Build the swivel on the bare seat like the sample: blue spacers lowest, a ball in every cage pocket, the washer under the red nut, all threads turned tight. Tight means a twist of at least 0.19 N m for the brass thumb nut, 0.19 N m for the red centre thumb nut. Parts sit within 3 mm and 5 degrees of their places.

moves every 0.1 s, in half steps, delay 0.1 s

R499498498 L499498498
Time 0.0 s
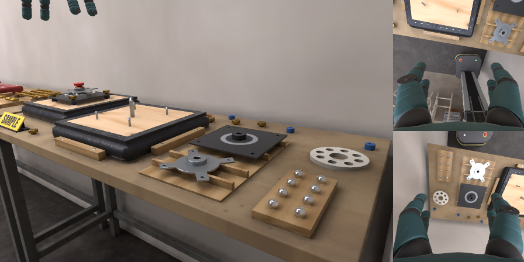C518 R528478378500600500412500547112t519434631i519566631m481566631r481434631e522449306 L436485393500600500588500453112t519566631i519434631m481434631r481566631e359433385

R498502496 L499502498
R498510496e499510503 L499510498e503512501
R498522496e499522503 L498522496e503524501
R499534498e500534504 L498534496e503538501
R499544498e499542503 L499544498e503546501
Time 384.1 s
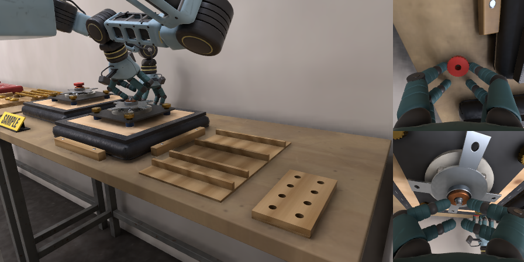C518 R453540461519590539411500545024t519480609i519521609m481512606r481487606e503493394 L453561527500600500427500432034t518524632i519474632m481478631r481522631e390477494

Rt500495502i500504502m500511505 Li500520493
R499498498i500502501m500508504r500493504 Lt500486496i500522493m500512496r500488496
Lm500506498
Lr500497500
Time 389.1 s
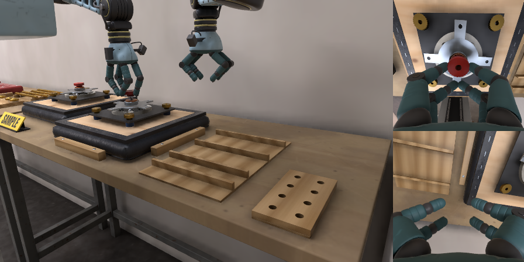C518 R505528448500600500411500545038t519473612i519527611m481527611r481473611e516477372 L447534452500600500580500440031t518523631i519476631m481493626r481506626e390456497

hold
hold
Li500520493m500501499r500499500
hold
L499500498
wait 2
L497502499499516498500t500485496i500525490m500505498r500495497
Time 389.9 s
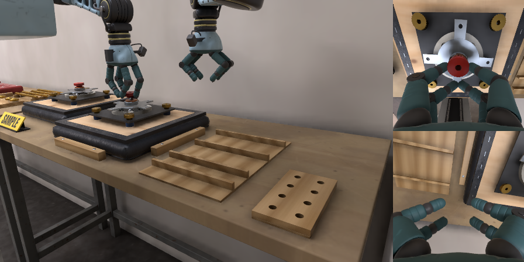C518 R505528448500600500411500545038t519473612i519527611m481527611r481473611e516477372 L447535452500600500580500440031t518523631i519476631m481492626r481507626e390457497

L494502502499536498500t500478491i500536482m500516491r500485490
L490502507499572498500t500476490i500539479m500518489r500482488
L489502512500602500500t500474489i500541478m500519488r500481488
L491502516500622500500t500475490r500482489
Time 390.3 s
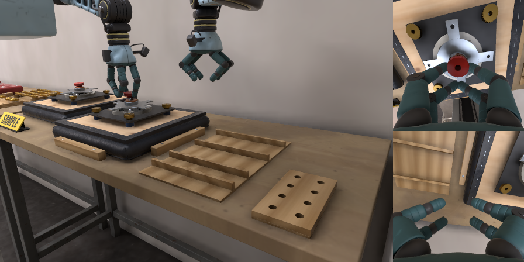C518 R505528448500600500411500545038t519473612i519527611m481527611r481473611e516477372 L446535453501600500559499420029t519522630i519476631m481494625r481505625e389457498

L494502519500628500500
L498502518500630500500
L503502518500630500500e496492501
Re501496504 L507502517500630500500e498494501
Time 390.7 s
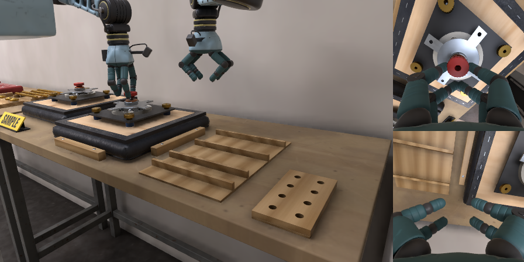C518 R505528448500600500411500545038t519473612i519527611m481527611r481473611e516477372 L445535457501600500484500401029t519522630i519476631m481494625r481505625e386456499

L510502515500630500500e498496501
L514502513500630500500
L517502510500630500500
L519502506500630500500
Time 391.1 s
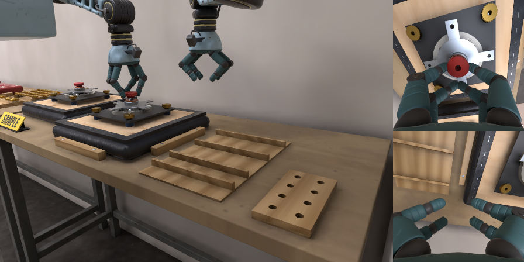C518 R505528448500600500411500545038t519473612i519527611m481527611r481473611e516477372 L447535460500600499417500444029t518522630i519476631m481494625r481505625e386455499

L520502501500630500500
L521502495501630497500
L519502492501622497500
L512498492502584499500
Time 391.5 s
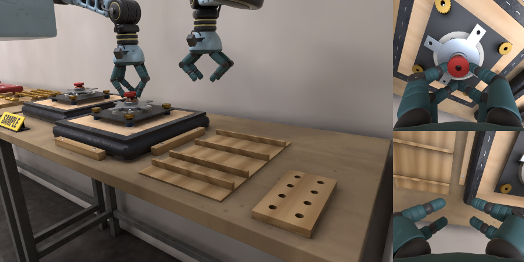C518 R505528448500600500411500545038t519473612i519527611m481527611r481473611e516477372 L451535461500600499402500522029t518522630i519477631m481494625r481505625e388456498

L505494494500542500500
hold
L499494496
hold
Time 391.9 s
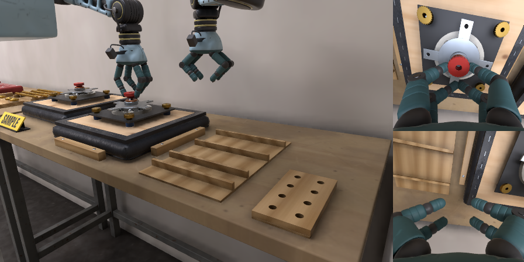C518 R505528448500600500411500545038t519473612i519527611m481527611r481473611e516477372 L452535460500600499412500548029t519523631i519477631m481494625r481505625e389456498

hold
L498498497500500500500
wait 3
L497498499500500500500
hold
Lr500483489
Lm500517488r500484489
Lt500474489m500517489
Lm500516489
Lr500485489
Lm500515489
Lt500478492i500533484m500511492r500489492
Lt500492498i500514496m500501498r500498498
Lt500501500i500499500m500494501r500506501
Lt500503500i500497500m500492501r500508501
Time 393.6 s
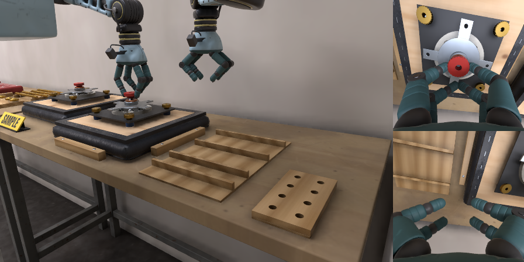C518 R505528448500600500411500545038t519473612i519527611m481527611r481473611e516477372 L452535460500600499412500548030t519523631i519477631m481494624r481505624e389456498

L497500499t500505500i500496500m500491502r500509502
Lt500509500i500492500m500482504r500518504
Lm500483505r500518505
Lt500502500i500497500m500485504r500516504
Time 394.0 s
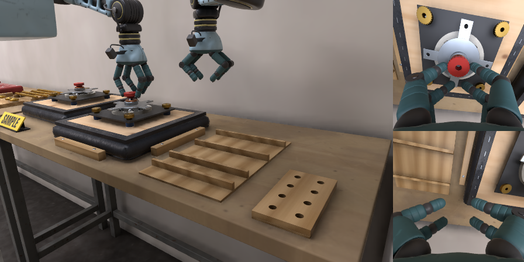C518 R505528448500600500411500545038t519473612i519527611m481527611r481473611e516477372 L452535460500600499412500548040t519528631i519472631m481484626r481515626e389456498

L497498499500498500500r500510503
L496496498500486500500
L493494497500466500500m500498501
L487494499500430500500
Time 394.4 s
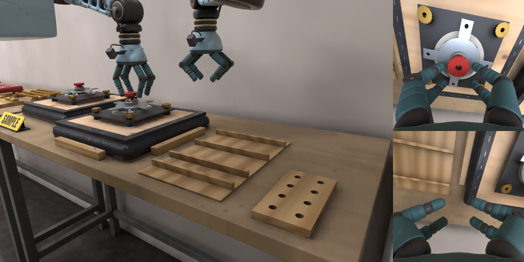C518 R505528448500600500411500545038t519473612i519527611m481527611r481473611e516477372 L452535460500600499411500546046t519531631i519469631m481470630r481530631e389456498

L481496501500394500500
L477496499500372500500
L475496495500364500500
L477498492500362500500m500501500r500499500
